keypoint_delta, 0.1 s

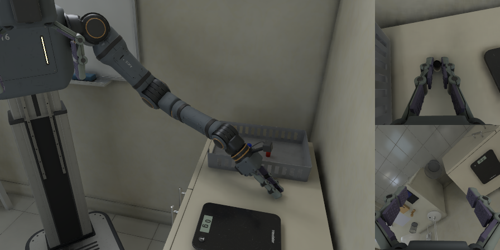R -232 165 451, 0 100 0, 87 0 50, 106. L 269 612 717, 68 65 -35, -45 0 -89, 15. Camera 637, 0 47 88, 100 1 0

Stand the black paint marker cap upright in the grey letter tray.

R500500500496500498504500502 L500487500508500514494500488
